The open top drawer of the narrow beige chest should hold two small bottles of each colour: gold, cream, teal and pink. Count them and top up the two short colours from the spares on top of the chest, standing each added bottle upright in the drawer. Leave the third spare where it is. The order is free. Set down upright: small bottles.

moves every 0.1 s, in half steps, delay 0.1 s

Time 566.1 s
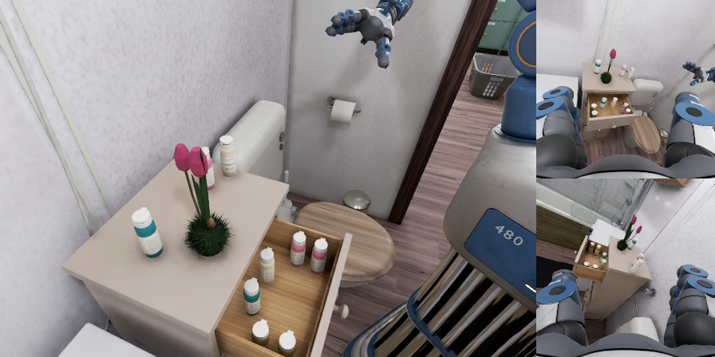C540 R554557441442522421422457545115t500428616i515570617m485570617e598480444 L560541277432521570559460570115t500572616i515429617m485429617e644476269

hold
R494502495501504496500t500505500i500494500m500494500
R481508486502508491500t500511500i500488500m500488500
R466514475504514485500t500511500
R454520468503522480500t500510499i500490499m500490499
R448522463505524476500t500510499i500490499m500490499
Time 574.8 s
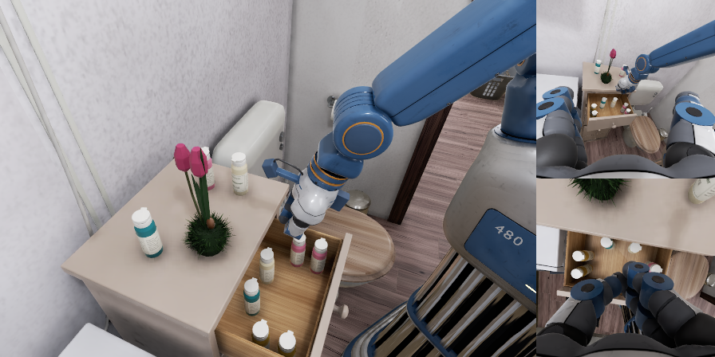C540 R512601342468594509527500596000t500492614i515506618m485506619e585496333 L560541277432521570559460570115t500572616i515429617m485429617e644476269

R484474538t500472503i500526501m500525500
R476468552500498500500t500475501i500525499m500526499
R469460564t500483499i500520497m500520498
R462458574500498503500i500513497m500514498
R456460579500496503500i500508498
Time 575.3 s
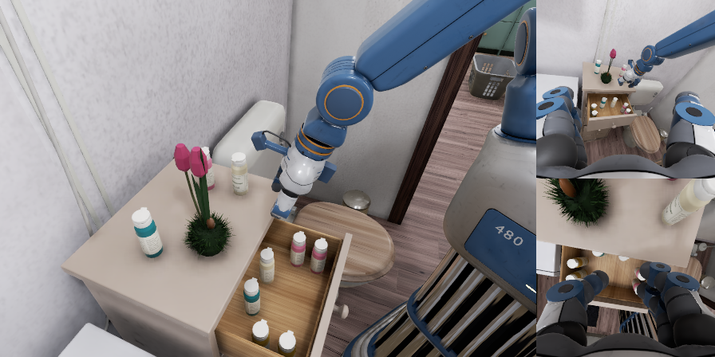C540 R507594353468594508526500597039t500466617i515528619m485528619e581490340 L560541277432521570559460570115t500572616i515429617m485429617e644476269

R452468577500496503500
R453480570502496501500
R457490558502496501500 L500500500
R466498542
R478502526
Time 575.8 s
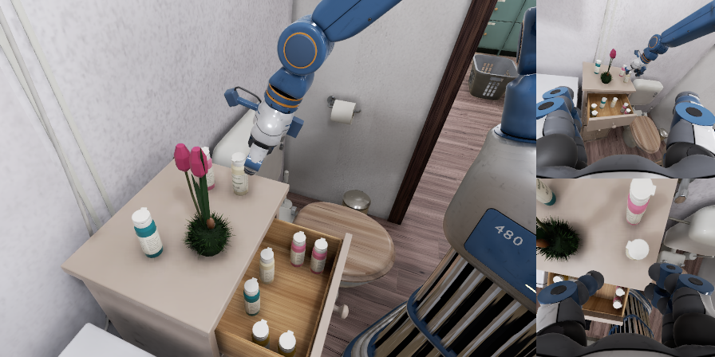C540 R495587373466594508523500597051t500462616i515536617m485536618e572487354 L560541277432521570559460570115t500572616i515429617m485429617e644476269

R490502513
hold
R500498500499500502500
hold
hold
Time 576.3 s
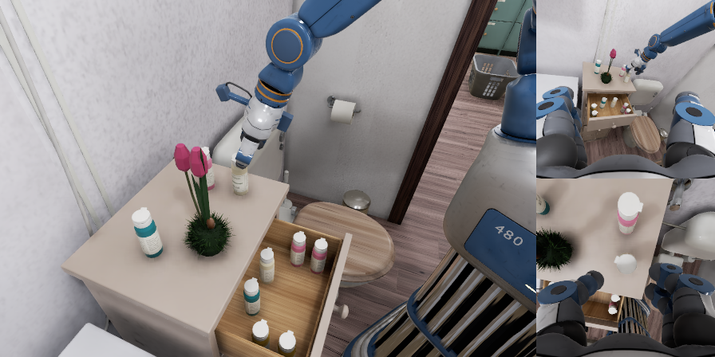C540 R491587376465594508522500597051t500462616i515536617m485536618e569488357 L560541277432521570559460570115t500572616i515429617m485429617e644476269

R497512500
R493524500
R487536500502498501500
R485542504t500502500i500498500m500497500
R485540504t500505500i500495500m500494500
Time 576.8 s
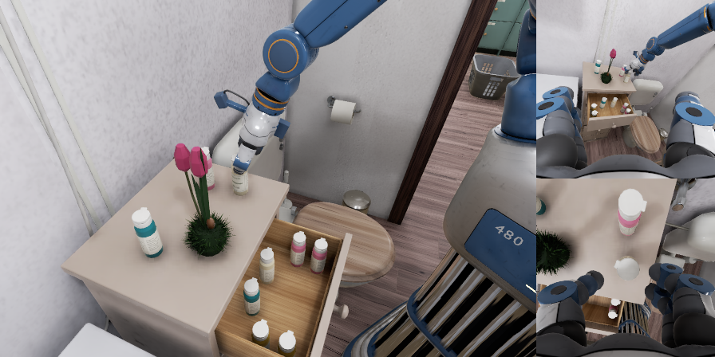C540 R490592376465593508522500598051t500462616i515536617m485536618e566491358 L560541277432521570559460570115t500572616i515429617m485429617e644476269

R488532503
R493520502t500505500i500495500m500494500
R497512500t500505500i500495500m500495500
Rt500505500i500495500
Rt500501500i500499500m500498499
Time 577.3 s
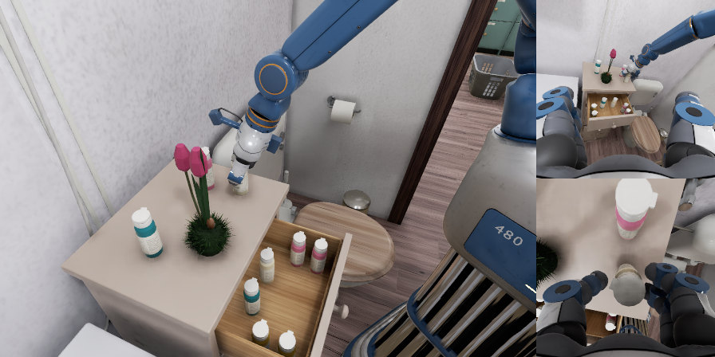C540 R487600377465593508522500598039t500469616i515530617m485529618e561497359 L560541277432521570559460570115t500572616i515429617m485429617e644476269

Rt500503499i500497499m500496499
Rt500501500i500499500m500499500
Rt500503499i500498499m500497499
Rt500503499i500498499
Rt500503500i500496500m500496500
Rt500503501i500497501
Ri500497501m500497501
Rt500503501i500496501m500496501
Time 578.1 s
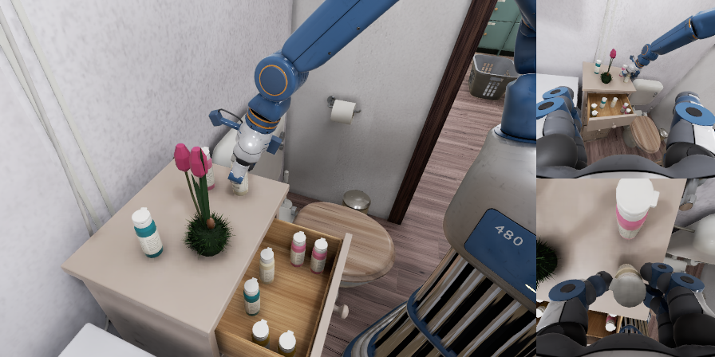C540 R487600377465593508522500598029t500474615i515526617m485524617e561497359 L560541277432521570559460570115t500572616i515429617m485429617e644476269

Rt500504500i500495500m500495500
Rt500501500i500499500m500498500
Rt500502499i500498499m500498499
Rt500505498i500497498m500497498
Rt500507496i500495497m500495497
Rt500506497
R501492498t500507497i500495498m500495498
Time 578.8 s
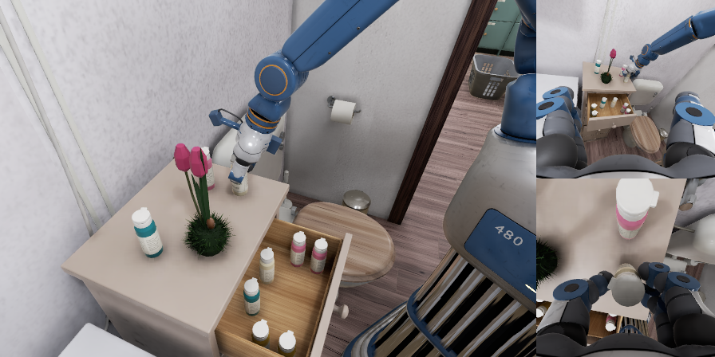C540 R487600377465593508521500598024t500476616i516523617m485522617e561497359 L560541277432521570559460570115t500572616i515429617m485429617e644476269

R503478492498502499500t500506498
R510462477500504497500
R521450458500504497500m501494498
R538456439500506497500
R552480424501508498500
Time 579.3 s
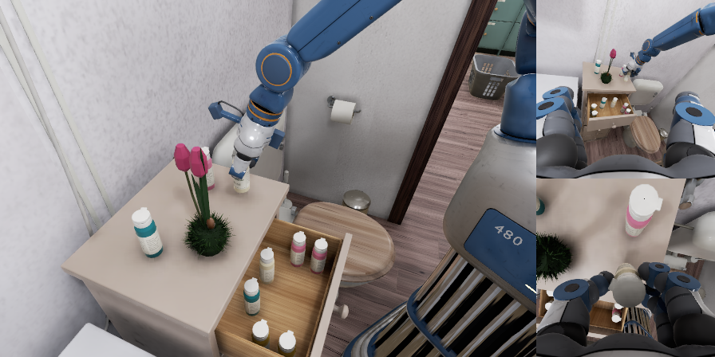C540 R490591370467594508524500597024t500476616i516523617m485522617e570492351 L560541277432521570559460570115t500572616i515429617m485429617e644476269

R560506417501506498500
R562526417498504499500
R562538421498504499500
R562546424500504497500
R560554430
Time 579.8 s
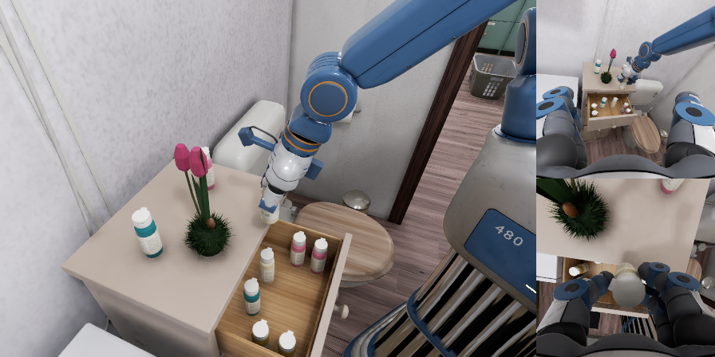C540 R504595350468594509529500596024t500476616i516523617m485522618e580494338 L560541277432521570559460570115t500572616i515429617m485429617e644476269

R554564435500502500500
R540572453500502500500
R522578474498502499500
R510570490
R504550498
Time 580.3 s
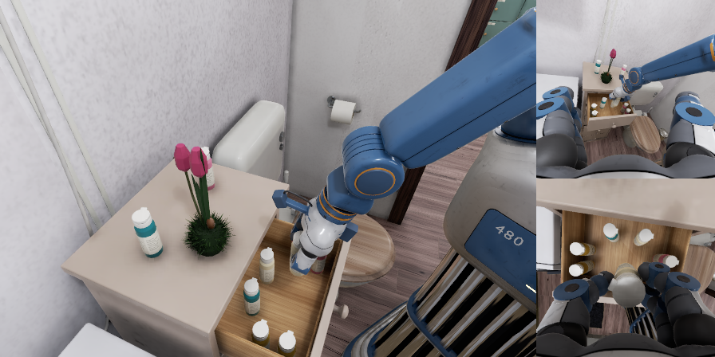C540 R516613335469595510531500595024t500476616i516523617m485522618e585505327 L560541277432521570559460570115t500572616i515429617m485429617e644476269

R502526501
R502508501
R500500500
hold
hold
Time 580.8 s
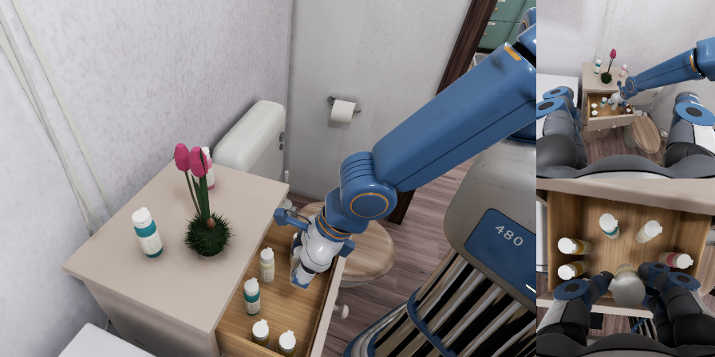C540 R516621335470595510531500595024t500476616i516523617m485522618e582509327 L560541277432521570559460570115t500572616i515429617m485429617e644476269

R500514500
R500534500
R500554500502500501500
R500568500
R500568500
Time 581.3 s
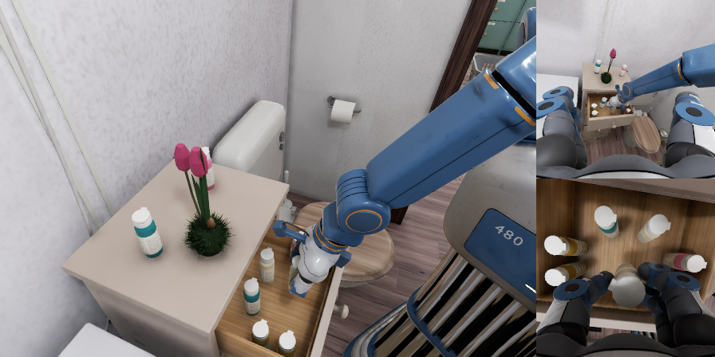C540 R516630335469595511531500595024t500476616i516523617m485522618e579514326 L560541277432521570559460570115t500572616i515429617m485429617e644476269

R500560500i499495498
R502546501
R502532501
R503522500
R500514500t500505498i499496499m501496498
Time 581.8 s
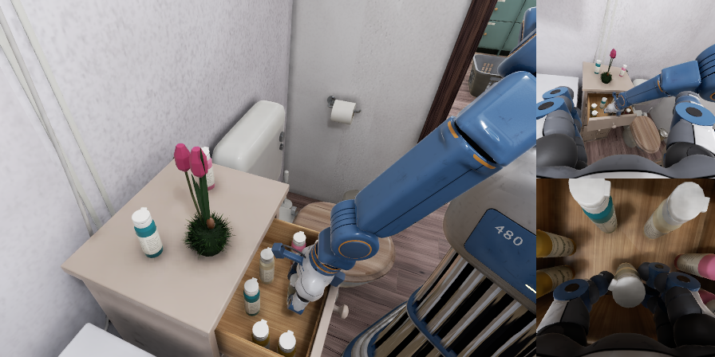C540 R516644335469595510531500595024t500476616i515523617m485522618e574526327 L560541277432521570559460570115t500572616i515429617m485429617e644476269

R500506500t500502499i500499499m500498499
Rt500499500i500501500m500501500
Rt500498500m500501500
Rt500498500i500502500m500502500
Rt500497500i500503500m500503500
Rt500494500i500507500m500508500
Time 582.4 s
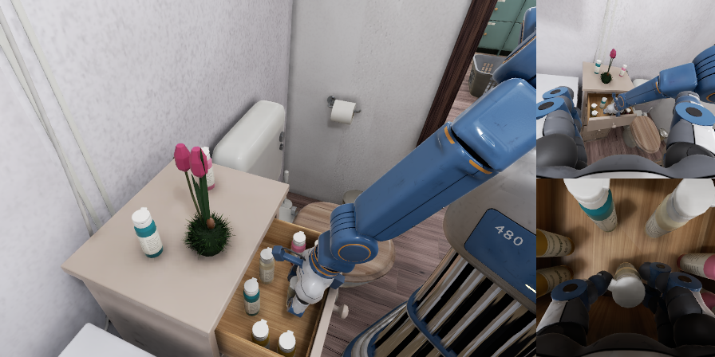C540 R516645334469595510531500595027t500474616i516525617m484523618e574528327 L560541277432521570559460570115t500572616i515429617m485429617e644476269

Rt500493500i500507500m500509500
Ri500505500m500507500
hold
hold
hold
hold
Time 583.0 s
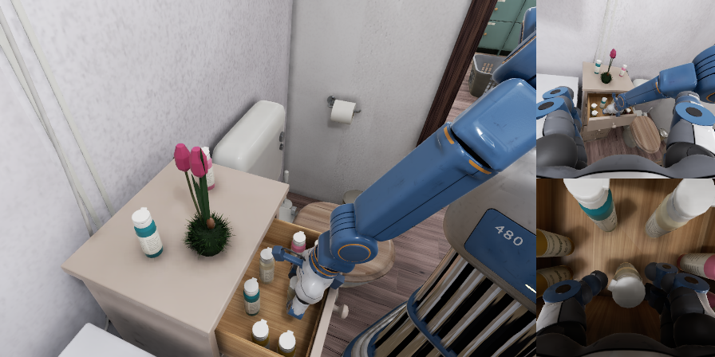C540 R516645334469595510531500595042t500467616i516531617m484532618e574528327 L560541277432521570559460570115t500572616i515429617m485429617e644476269

hold
R500486503501498506500
R499470504503498510500
R499448504504496515500
R498430506505496524500
R497416508507494528500
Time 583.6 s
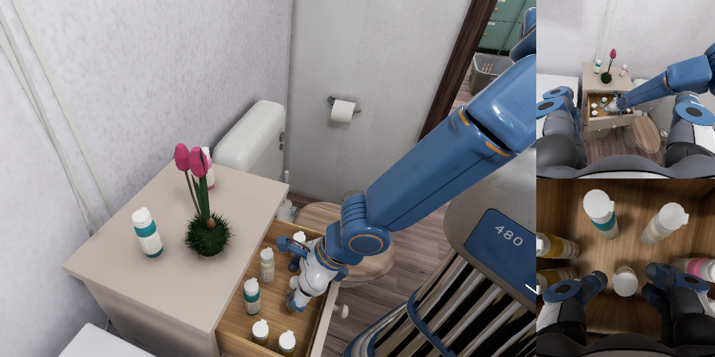C540 R516636335460591512529501596042t500467616i516531617m484532618e575522327 L560541277432521570559460570115t500572616i515429617m485429617e644476269

R494410505507494530500t500497500i500503500m500502500
R484416501506494532500t500492500i500509500m500508500
R475426496508494533500t500487500i500514500m500513500
R468436493508494533500t500483500i500518500m500518500
R463444492508494533500t500481500i500520500m500520500
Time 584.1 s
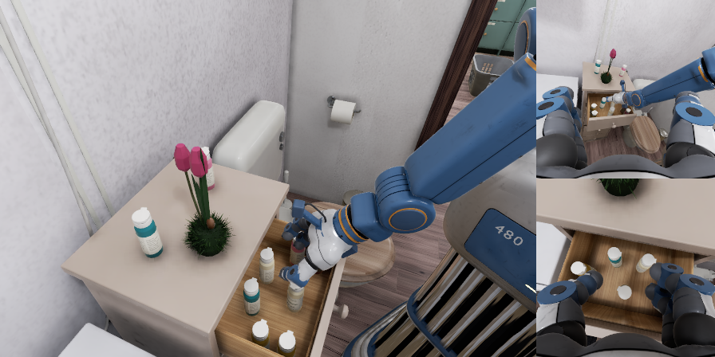C540 R511613335432572514522502597063t500457616i516542618m484542618e586507325 L560541277432521570559460570115t500572616i515429617m485429617e644476269

R456452499508494533500t500482500i500518500m500518500
R449458504506494532500m500512499
R446464509507494530500
R445472514506494529500
R455480514505494524500
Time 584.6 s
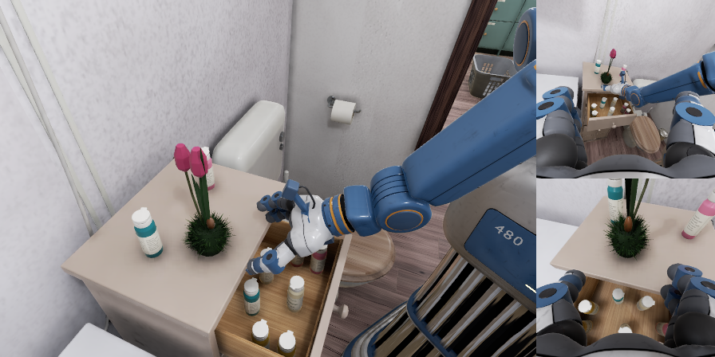C540 R498603336415551514517500599096t500439616i516559618m484558618e587509324 L560541277432521570559460570115t500572616i515429617m485429617e644476269

R470488510504496515500
R486494505
hold
hold
R502500501
R499502502
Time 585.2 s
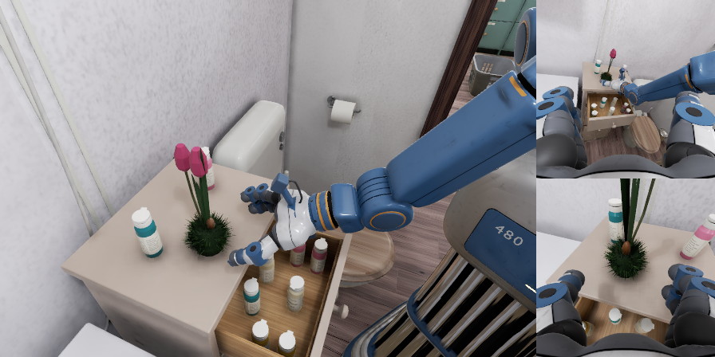C540 R493600338410542513515500599098t500439616i516559618m484559617e584513324 L560541277432521570559460570115t500572616i515429617m485429617e644476269

R488506503
R472514504500502500500
R457520508
R448524509t500502500i500498500m500497500
R450524510t500501500i500499500m500499500
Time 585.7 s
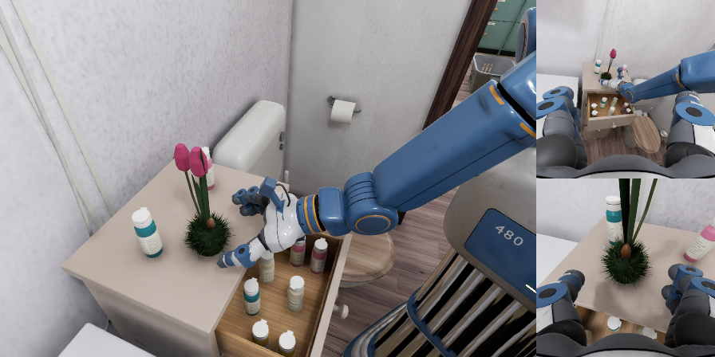C540 R487603339411542514516500599098t500439616i516560618m484559617e579517325 L560541277432521570559460570115t500572616i515429617m485429617e644476269

R456520509t500503500i500497500m500497500
R468514506t500503500i500496500m500497500
R480508503t500501500i500499500m500499500
Rt500503500i500497500m500496500
Rt500501500i499500500m500499500
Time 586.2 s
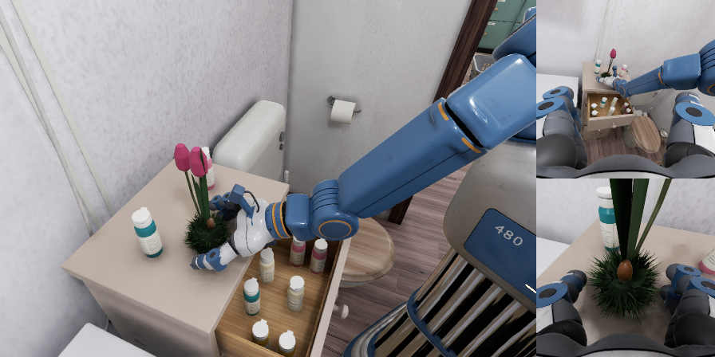C540 R476608341411542514515500599092t500442616i516556618m484556617e572524328 L560541277432521570559460570115t500572616i515429617m485429617e644476269

Rt500502500i500498500m500497500
hold
Rt500504500i500495500m500495500
Rt500504500m500495500
Rt500504500i500495500m500495500
Rt500504500i500495500m500495500
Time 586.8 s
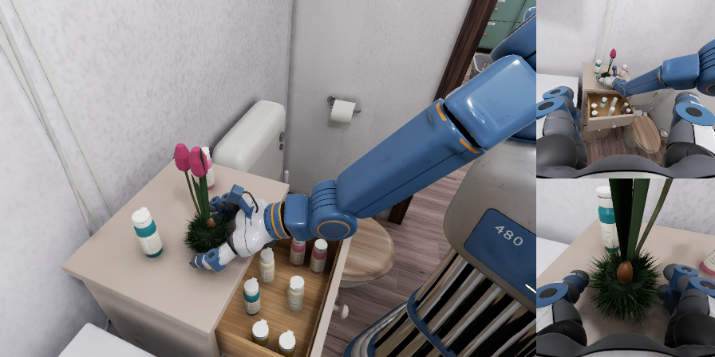C540 R476609341411543514515500599084t500445616i515553617m484551617e572524328 L560541277432521570559460570115t500572616i515429617m485429617e644476269

Rt500504500i500495500m500495500
Rt500504500i500495500m500495500
Rt500504500i500495500m500495500
Rt500504500i500495500m500495500
Rt500504500i500495500m500495500
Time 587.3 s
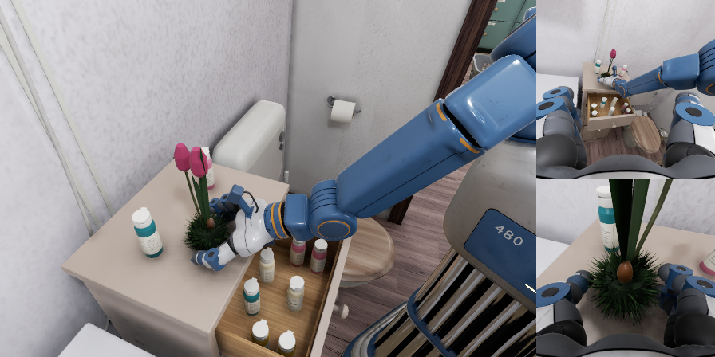C540 R476609341411543514515500599073t500450616i515547617m484545617e572524328 L560541277432521570559460570115t500572616i515429617m485429617e644476269

Rt500505500i500495500m500495500
Ri500495500m500495500
Rt500505500i500495500m500495500
Rt500505500i500495500m500495500
Rt500505500i500495500m500495500
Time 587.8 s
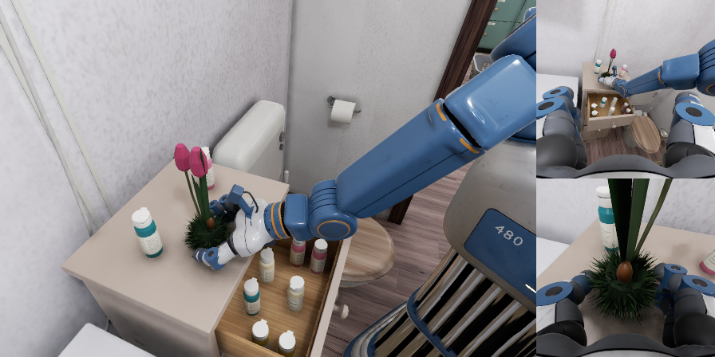C540 R476609341411543514515500599062t500456616i515541617m484539617e572524328 L560541277432521570559460570115t500572616i515429617m485429617e644476269

Rt500505500i500495500m501500500
Rt500500499i500495500m500501500
Ri500495500
Rt500499500i500495500
Ri500495500
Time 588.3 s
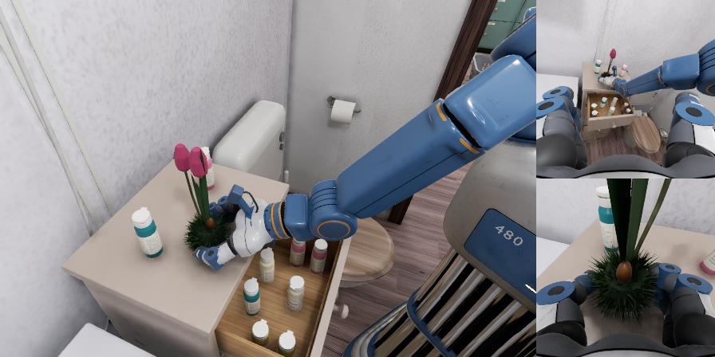C540 R476609341411543514515500599056t500458616i515534618m485539618e572524328 L560541277432521570559460570115t500572616i515429617m485429617e644476269

Ri500495500
Ri500499500
Rt500503499i500498499m500498499
Rt500505499i500498499m500496499
R500498500
R499494502i500497499
R501492506
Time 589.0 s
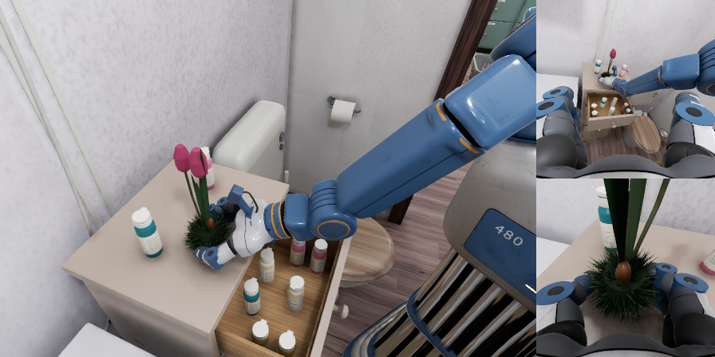C540 R476608341411543514515500599053t500459616i515531617m484538617e572524328 L560541277432521570559460570115t500572616i515429617m485429617e644476269

R502494507
R502496504
hold
hold
R502498501
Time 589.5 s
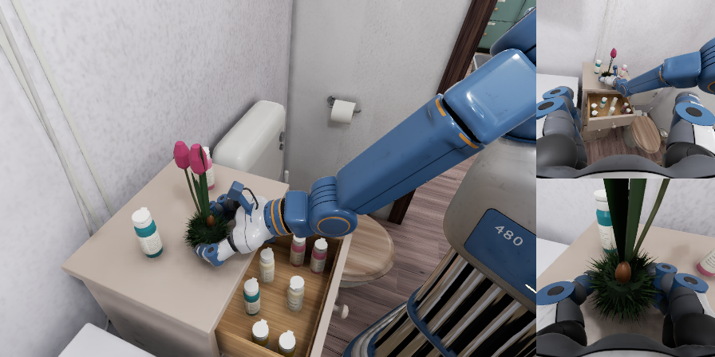C540 R476608342411543514515500599053t500459616i515531617m484538617e572523329 L560541277432521570559460570115t500572616i515429617m485429617e644476269

hold
R503496510499500502500
R504494518e498496503
R504496528
R505498534
R506502532
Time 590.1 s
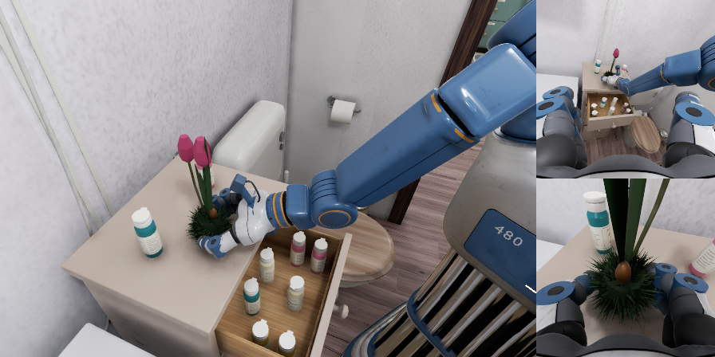C540 R477607347410542514515500599053t500459616i515531617m484538617e571522330 L560541277432521570559460570115t500572616i515429617m485429617e644476269

R505504526
R502504517
R501504506
R502502501t500501500i500499500m500499500
R502500501t500499500i500501500m500501500
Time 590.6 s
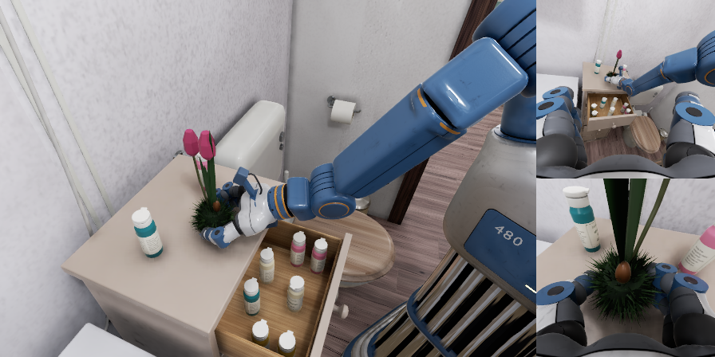C540 R477608351410542514515500599053t500459616i515531617m484538617e568521333 L560541277432521570559460570115t500572616i515429617m485429617e644476269

Rt500498500i500502500m500502500
Rt500498500i500502500m500502500
Rt500497500i500503500m500503500
Rt500494500i500508500m500506500
Rt500493500i500514500m500508500
Rt500496500
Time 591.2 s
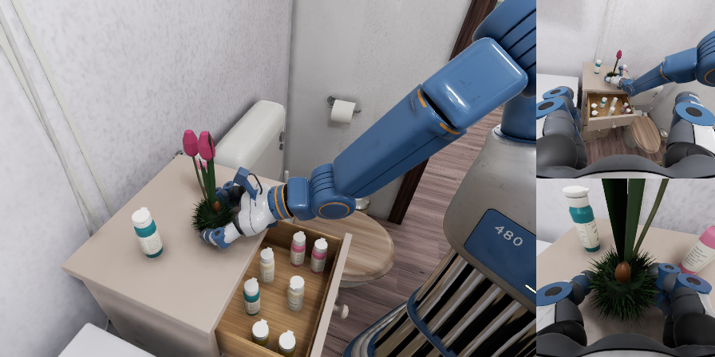C540 R478608351410542514515500599064t500453616i515538618m484543617e568521333 L560541277432521570559460570115t500572616i515429617m485429617e644476269

Rm501504500
hold
hold
hold
hold
R514492498
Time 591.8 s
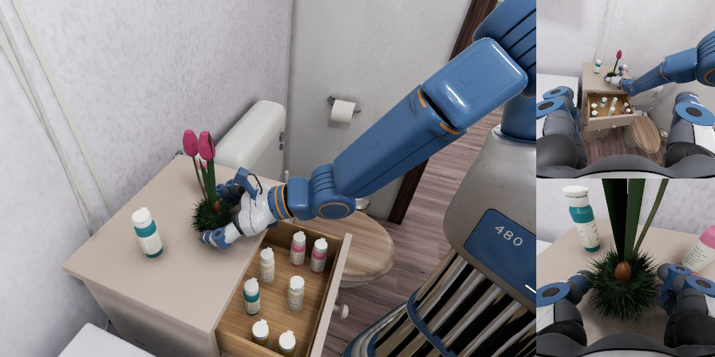C540 R478608351410542514515500599072t500451616i515546618m485546617e568521333 L560541277432521570559460570115t500572616i515429617m485429617e644476269

R530484493
R549474482
R558464469499500494500
R548458449498502486500e559450474
R529460434498506483500t500503500i500497500m500497500e564462471
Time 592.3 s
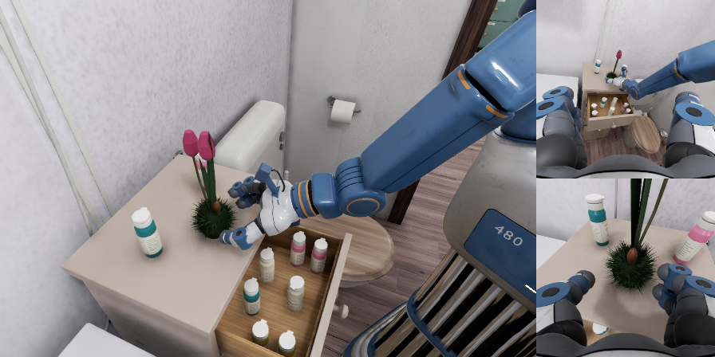C540 R489601344413547514516501599072t500451616i515546618m485546617e578511328 L560541277432521570559460570115t500572616i515429617m485429617e644476269

R505470436497506480500t500509500i500495500m500495500e550486473
R485482446496504482500t500510500
R475490456498504483500t500505500i500495500m500495500
R471490456498504483500t500505500i500495500m500495500e564608435
R462482441494502481500i500495500m500495500e547630448
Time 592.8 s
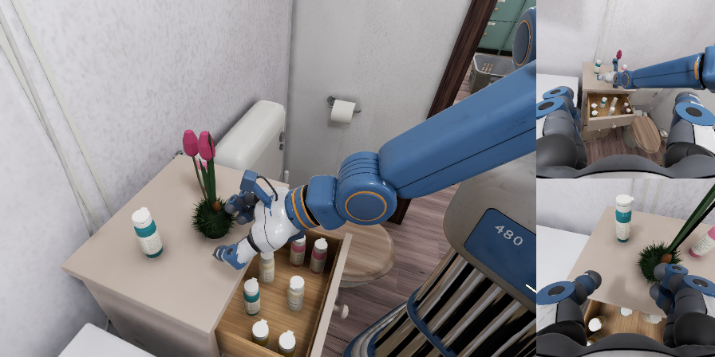C540 R486596331421560516520501598060t500459616i515542618m485542617e588514321 L560541277432521570559460570115t500572616i515429617m485429617e644476269

R455480436494504478500t500501500i500499500m500500501e496600485
R442482451495506476500t500503499i500498499m500498500
R424476478496508475500t500501500i500499500m499500500
R416470502495510476500t500503500i500497500m500497500
R416466535496510485500t500500501i500499500m500499500
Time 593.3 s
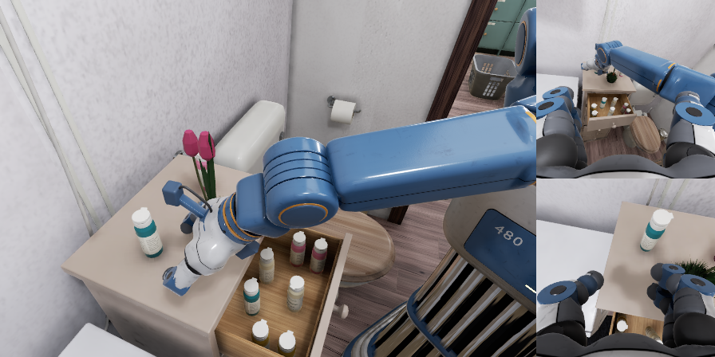C540 R470590319437575517526500597054t500462616i515538617m485539617e583536319 L560541277432521570559460570115t500572616i515429617m485429617e644476269

R424466558498506493500t500499500i500499500m500498500
R440470567498504499500t500499500i500499500
R453476562499504502500
R468484546m500499500
R481490528500502503500
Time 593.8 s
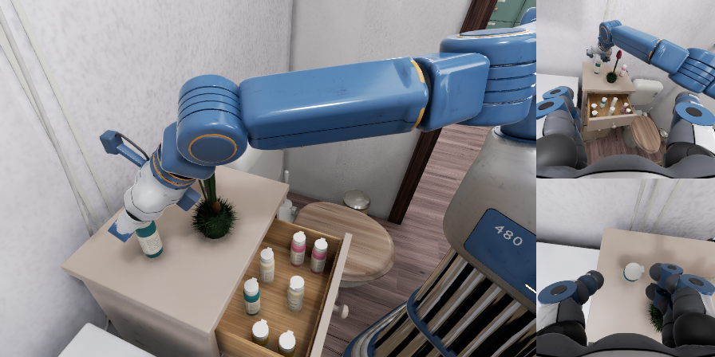C540 R453583334442579520532500595052t500462616i515537617m485537617e561535338 L560541277432521570559460570115t500572616i515429617m485429617e644476269

hold
hold
hold
hold
R499514502
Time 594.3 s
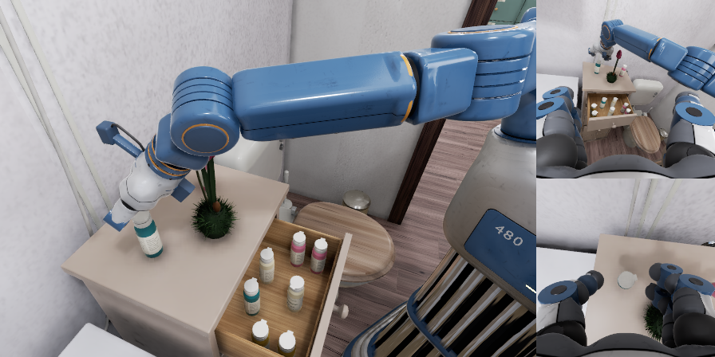C540 R451582336441578520532500595052t500462616i515537617m485537617e559534340 L560541277432521570559460570115t500572616i515429617m485429617e644476269

R498532503
R495548504498500499500
R496554502t500503500i500497500m500497500
R499554502t500505500i500495500m500495500
R500546500t500505500m500495500
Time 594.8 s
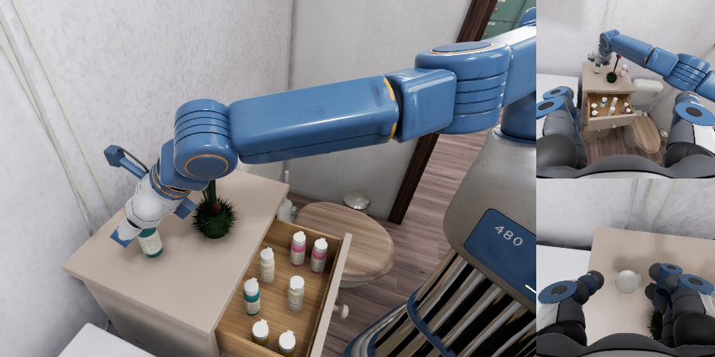C540 R450595337441578520532500595049t500464616i515535617m485535617e557542342 L560541277432521570559460570115t500572616i515429617m485429617e644476269

R502534501t500505500i500495500m500495500
R502520501t500505500i500495500m500495500
R500510500t500505500i500495500m500495500
Rt500502500i500498500m500498500
Rt500504499i500497499m500496499
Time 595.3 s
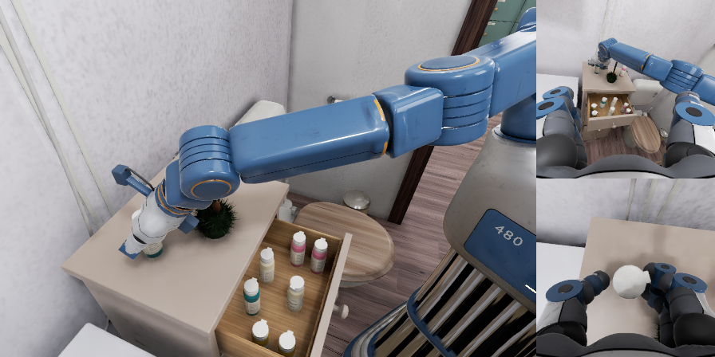C540 R450601337441578520532500595037t500470616i515529617m485529617e557545344 L560541277432521570559460570115t500572616i515429617m485429617e644476269

Rt500501500i500499500m500499500
R502498501t500503499i500497499m500497499
Rt500501500i500499500m500499500
Rt500504500i500496500m500496500
hold
Rt500504500i500496500m500496500
Rt500501500i500496500m500495500
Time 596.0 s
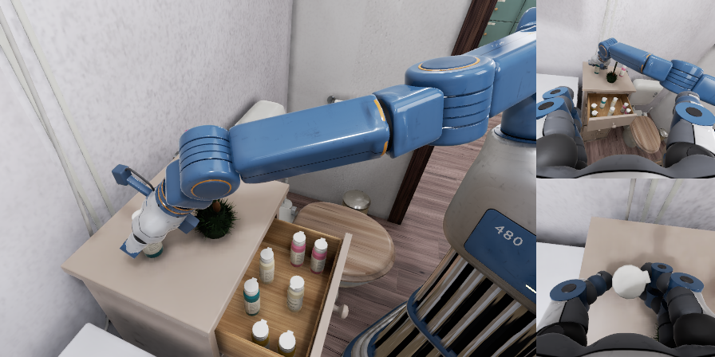C540 R450600337441578520532500595029t500474616i515525617m485526617e557545343 L560541277432521570559460570115t500572616i515429617m485429617e644476269

Ri500501500m500499500
Rt500502499i500499499m500499499
Rt500505498i500497499m500497499
hold
R501492496t500505498m500496499
R503480490500498500500m500496498
